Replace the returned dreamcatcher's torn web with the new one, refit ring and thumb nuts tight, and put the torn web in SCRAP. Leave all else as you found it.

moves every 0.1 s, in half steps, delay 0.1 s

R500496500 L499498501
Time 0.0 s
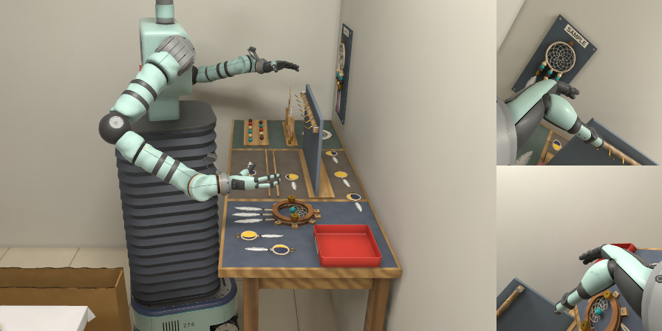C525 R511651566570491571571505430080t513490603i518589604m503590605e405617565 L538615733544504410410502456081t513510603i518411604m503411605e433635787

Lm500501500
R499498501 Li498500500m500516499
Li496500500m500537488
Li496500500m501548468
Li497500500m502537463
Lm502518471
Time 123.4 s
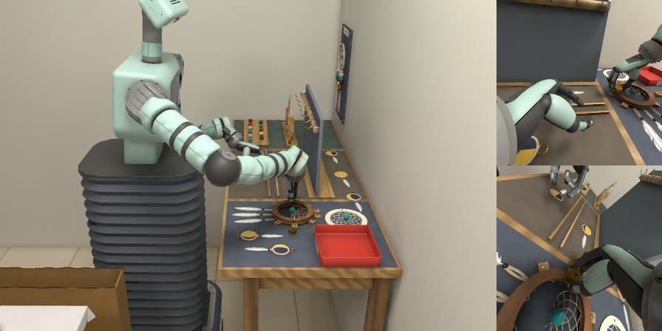C525 R535689595500600499512501599016t512525604i521555606m505553606e482628522 L506679631518567428403500476015t513480604i513442605m505464562e421677701

R498496498502386502500
R498496498500384502500
R496496499500392500500
R496496499500408500500
R497496496498434500500t504513496m501493497
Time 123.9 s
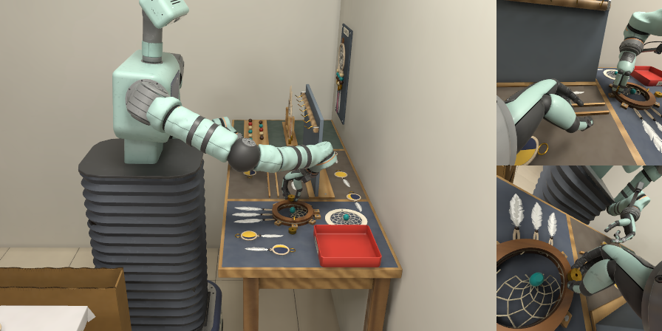C525 R535689595500600501420499560017t511524604i521554606m504553606e495628545 L506679631518567428403500476015t513480604i513442605m505464562e421677701

R497496496498470498500t504515495m500492496
hold
Rm500493497
hold
R498498498500500500500
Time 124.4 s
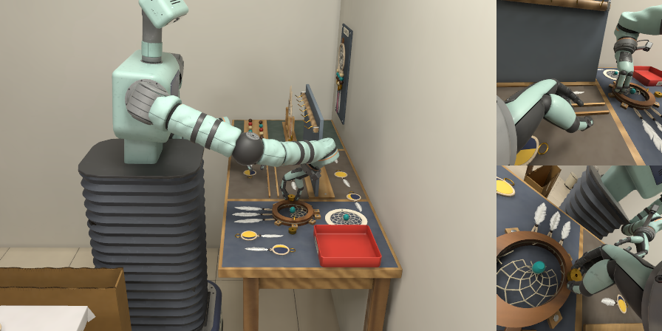C525 R535689596500600500409500542017t512524604i521554606m505552605e497627553 L506679631518567428403500476015t513480604i513442605m505464562e421677701

hold
hold
hold
R497496496500504500500t502510497i498493498m500496498
R497496496498512500500t500502500i500499500m500499500
R497498496498540500500t500499500i500501500m500501500
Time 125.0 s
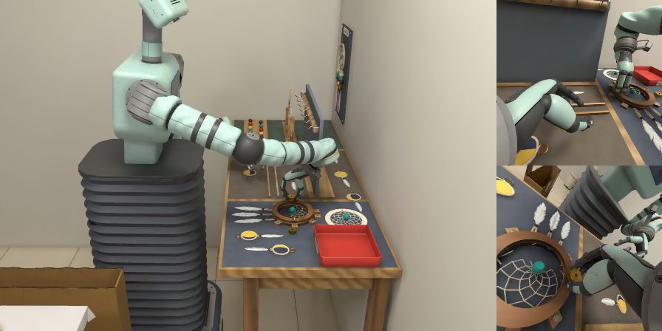C525 R535689596500600500410499543017t512523604i520554606m505553605e498627553 L506679631518567428403500476015t513480604i513442605m505464562e421677701

R499498496500570498500t500499500i500502500m500501500
R497498496500592498500t501498500i500502500m500501500
R497498496502608500500t501498500i500503500m500502500
R500496498502614500500t501495500i500506500m500505499
R500496500502616498500t501497500i500504500m500505499e449494418
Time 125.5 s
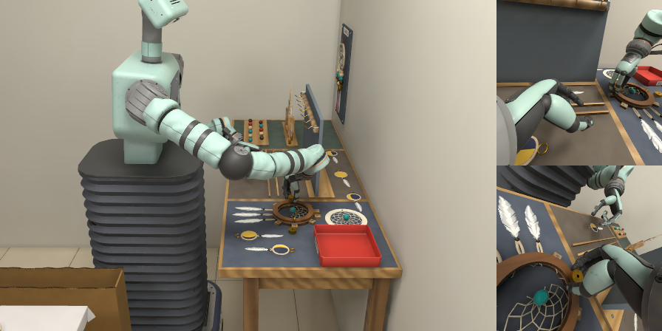C525 R535689595500600499465501594024t512521604i521557606m505558606e490630536 L506679631518567428403500476015t513480604i513442605m505464562e421677701

R498496502502614498500
R496494503504612499500i499500500
R495494505504606499500m500499500e462518470
R495496505504604497500m500499500
R498494502502608498500
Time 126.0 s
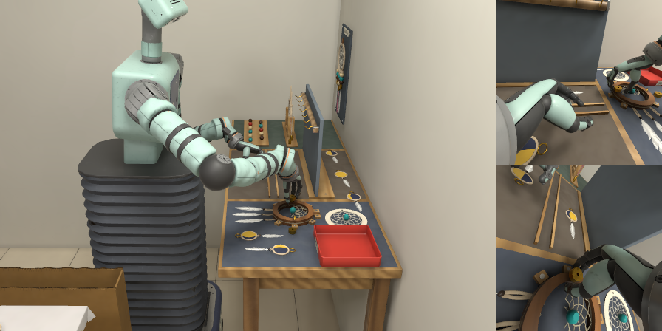C525 R534689595498600498564502577030t513518604i520560606m505561605e479629520 L506679631518567428403500476015t513480604i513442605m505464562e421677701

R499494504502612498500e482572536
R501494504501614496500
R500494502501614496500
R498496502500614498500
R497496505498614498500
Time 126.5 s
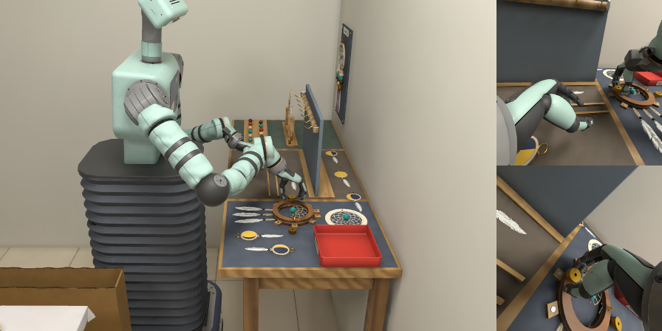C525 R535689595499600501598501481030t513518604i520560606m505561605e474647531 L506679631518567428403500476015t513480604i513442605m505464562e421677701

R497496505498604498500
R496496503498588498500
R494498501498558500500
R494500501
hold
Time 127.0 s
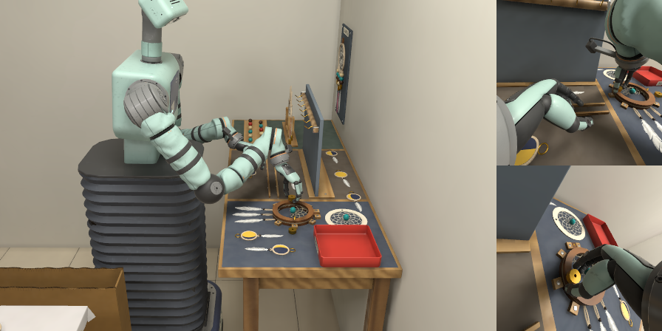C525 R535688595499600500559501419030t513518604i520560606m505561605e469664563 L506679631518567428403500476015t513480604i513442605m505464562e421677701

hold
hold
hold
Rt500504500i500494499m500497500
Rt500505500i500493499m500496500
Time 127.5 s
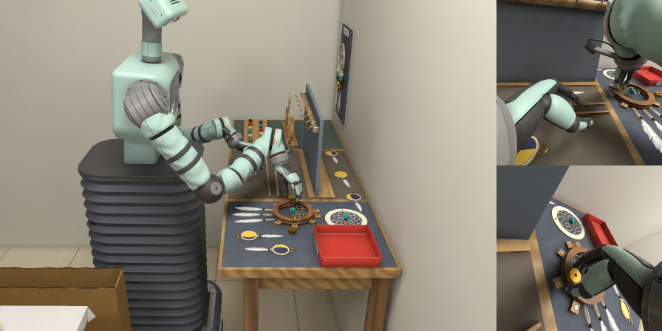C525 R535689595500600500558500418030t513518604i520560606m505561605e469664564 L506679631518567428403500476015t513480604i513442605m505464562e421677701

Rm500496500
Rt500504500i500499500m500496500
Rt500499500i500501500m500496500
Rm500496500
Rm500495500
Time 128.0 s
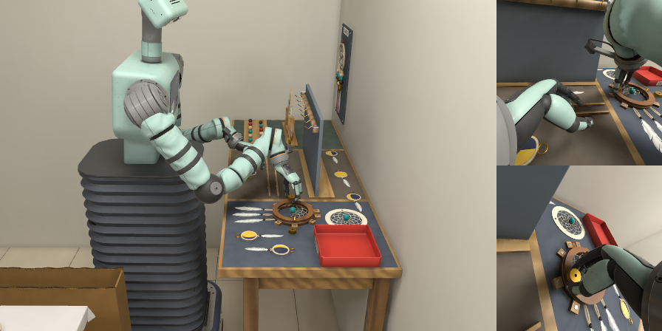C525 R534689595500600500558500418022t513521605i520556605m505555605e469664564 L506679631518567428403500476015t513480604i513442605m505464562e421677701

Rm500498500
Rt501506499i500498500m500499499
Rt501509498i500496499m500498498
R498496500500494498500
R500496500500470498500t500508498m500497499e520480444
R500496500500448500500t500509498i499496499m500496499
R500496500500438502500t501510498i499495499m500495499
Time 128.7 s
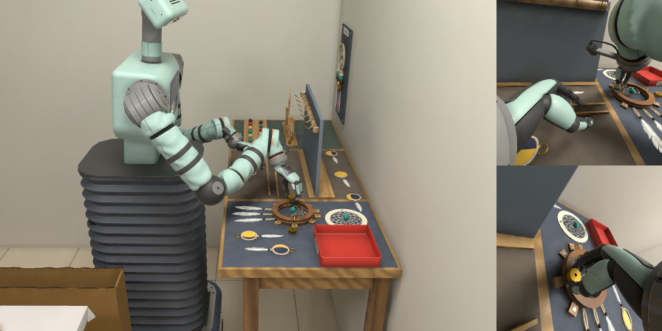C525 R535689595500600499570499428018t513523604i520555605m505553605e471663559 L506679631518567428403500476015t513480604i513442605m505464562e421677701

R498496500502434502500t501512497i499494498m500495498
R498496500502434500500t501513496i499493498m500494497e516446416
R498496500500436500500t501514496i499492498
R498494502500438502500
R498494502502440500500
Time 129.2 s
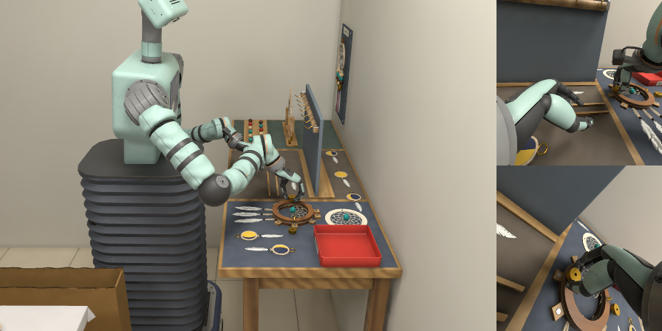C525 R535689595500600499598500481017t513524604i520555605m505552604e475650536 L506679631518567428403500476015t513480604i513442605m505464562e421677701

R498496500502440500500
R498496500500440500500
R498496502500440500500
R498496502500440502500
R498496500500440502500
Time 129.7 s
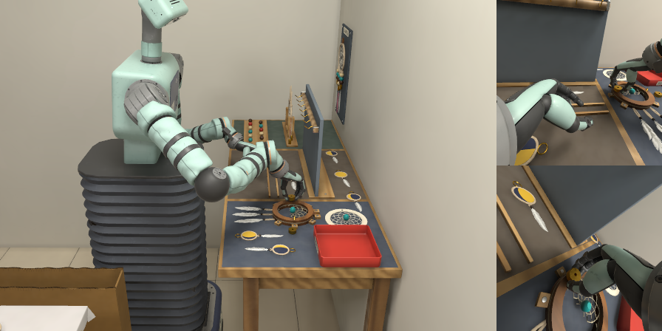C525 R535689595500600499593500538017t512524604i520555605m505552604e475639523 L506679631518567428403500476015t513480604i513442605m505464562e421677701

R498496500502440500500
R498496502502440500500
R498496502500440500500
R498496500500440500500
R498496500500440500500
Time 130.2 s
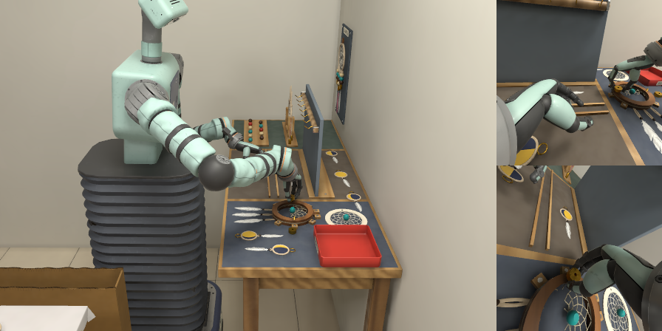C525 R535689595500600500557500582017t512524604i520555605m505552604e478629519 L506679631518567428403500476015t513480604i513442605m505464562e421677701

R498496502500438500500
R496496503500438500500
R496498501500440500500
R496496501500440500500
R496494503498440500500
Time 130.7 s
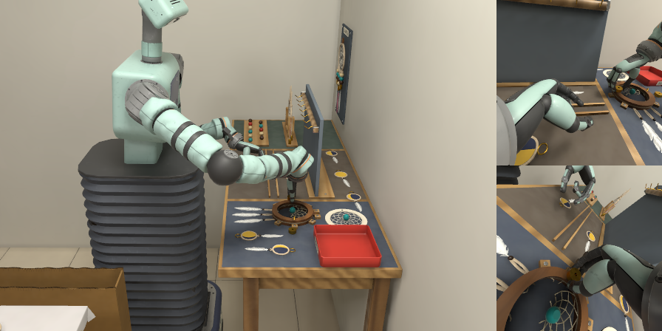C525 R535689595500600500503500600017t512525604i520555605m505553604e483628524 L506679631518567428403500476015t513480604i513442605m505464562e421677701

R496494503498440500500
R496492501500440500500
R496492501500440500500
R498492500498440498500
R498492500498442498500
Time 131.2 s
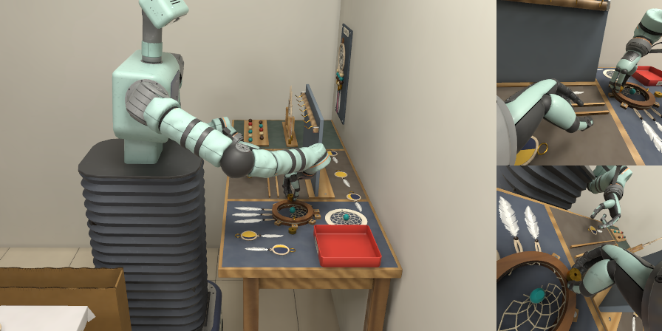C525 R535688595500600501447499585017t512524604i520555605m505553604e491628536 L506679631518567428403500476015t513480604i513442605m505464562e421677701

R498492500500450500500
R498492500498462500500
R498494500498480500500t503513496i498491497m500495499
hold
hold
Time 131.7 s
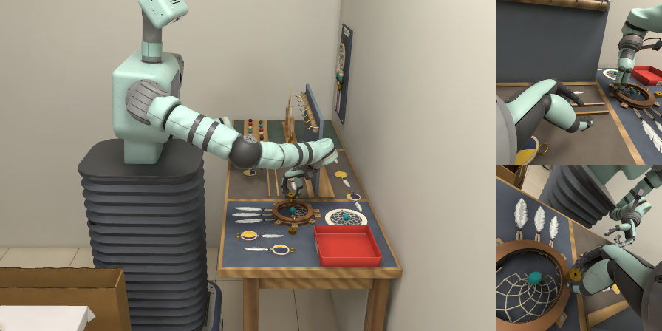C525 R535687596500600500421500562017t513524604i520555605m505553604e496626546 L506679631518567428403500476015t513480604i513442605m505464562e421677701

R498490498500524500500
R497482496500544500500t502511497i499493498m500496499
R498478476500534500500t501510497m500497499
R500478451500516500500t501509498i499494498
R499486427500508500500
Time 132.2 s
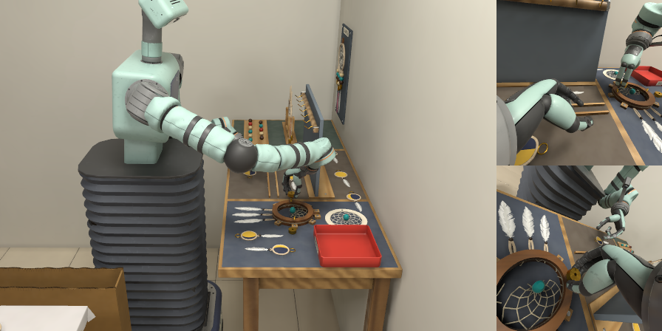C525 R535683592500600500437500578017t513524604i520555605m505552605e493626539 L506679631518567428403500476015t513480604i513442605m505464562e421677701

R500496407500506500500e477486449
R502500396500508500500
R502500394500508500500
R500498394500508500500
R500498396498508500500m500498499
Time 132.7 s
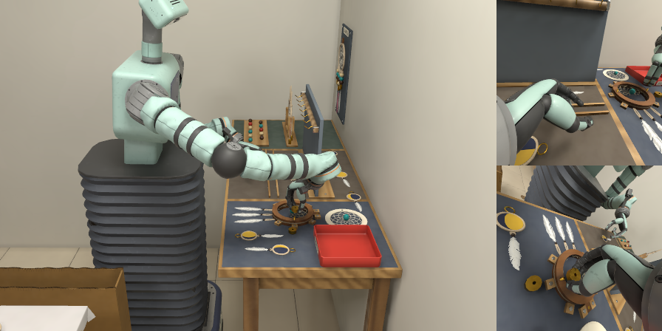C525 R536683565500600501443500582018t513524604i520555605m505552605e486623525 L506679631518567428403500476015t513480604i513442605m505464562e421677701

R500502398498508500500
R501508404500508500500t500511497i499493498m500497499
R500528431500508500500t501513496i499492498m500496498
R498548466498506500500t501514495m500495498
R498546488t501514496
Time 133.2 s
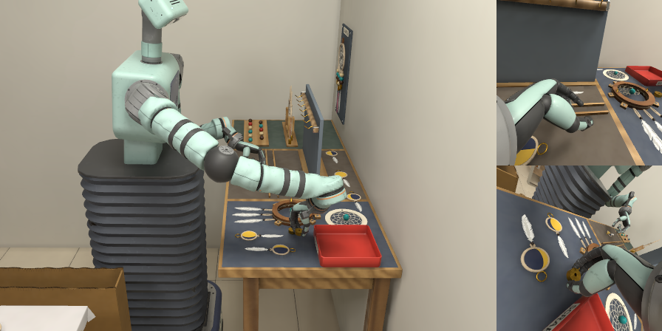C525 R536688540500600501450499586017t513524604i520555605m505552605e482623520 L506679631518567428403500476015t513480604i513442605m505464562e421677701

R498530500i499491497
R499512504
hold
hold
Rt501509498i499494499m499498500
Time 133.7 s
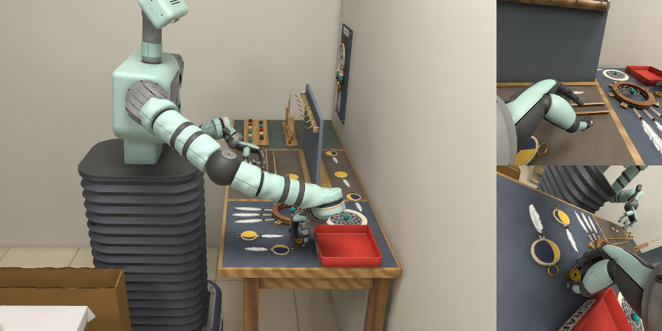C525 R536695540500600500450500587017t513524604i520555605m506552605e483627523 L506679631518567428403500476015t513480604i513442605m505464562e421677701

hold
hold
R498496502i499494498m500497499
hold
hold
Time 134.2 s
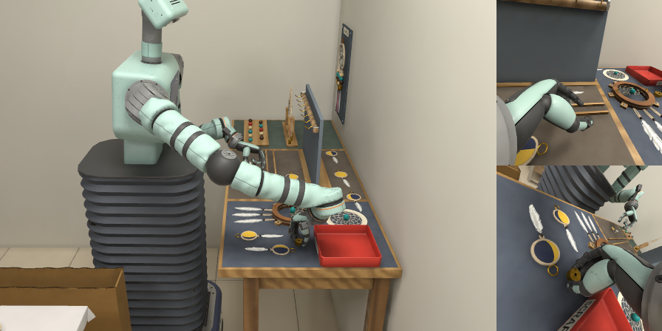C525 R536695540500600500450500587017t513524604i520555605m505553605e483627523 L506679631518567428403500476015t513480604i513442605m505464562e421677701

Rt501505499i499497499m500499499
R498496502t500501500i500500501m499500500
Rt500499500i500501500m500501500
Rt500498500i500502500m500502500
Rt500498500i500502500m500503500
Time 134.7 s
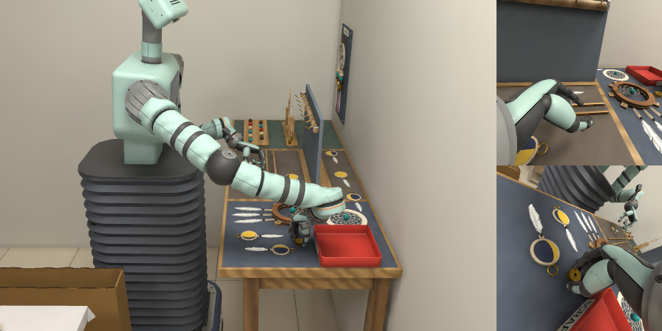C525 R536695540500600500450500587020t513522605i520557605m504553605e483627523 L506679631518567428403500476015t513480604i513442605m505464562e421677701

Rt500497500i500503500m500503500
Rt500495500i500505500m500508500
R498496502
Rm501505500
hold
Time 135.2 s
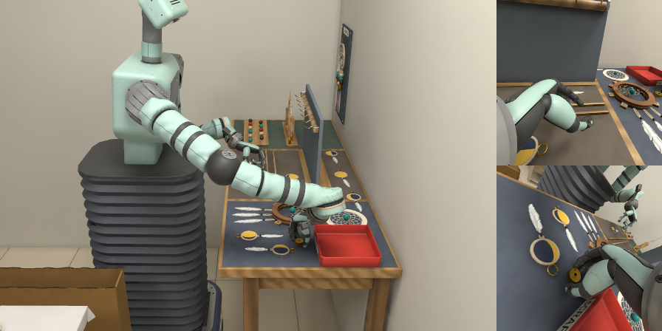C525 R536695540500600500450500587030t512518604i520561605m505560605e483627523 L506679631518567428403500476015t513480604i513442605m505464562e421677701

R498490502 L502496487e518500497
R498476502 L509496462e543500490
R498472500500518500500 L517496438e566500482
R498478500500548500500 L522494419e585498473
R498480500500576498500e444482437 L522494409e595492465
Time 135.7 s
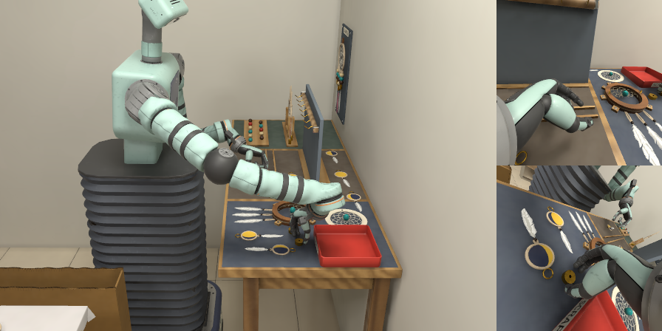C525 R537691540500600500455500589033t512517604i520562605m506562605e481625521 L509679623518567428403500476015t513480604i513442605m505464562e429677699

R496478501500596498500e429474429 L524494406500500500500e594486457
R496476501502606500500e423468434 L524494406e574484438
R496474501502608498500e429456445 L524494408e551484422
R496474503502600498500e446446459 L522500419e536484429
R495476505502586498500 L517512434e538482453
